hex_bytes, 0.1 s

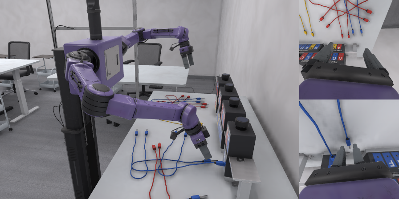R 227 550 779, 46 89 1, -1 -1 100, 26. L 255 331 1444, 26 96 -13, 44 0 90, 94. Base. Camera 1446, -1 37 93, 100 1 0

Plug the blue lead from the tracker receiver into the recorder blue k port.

81D800838800800800B9D800800800800800800000800800800
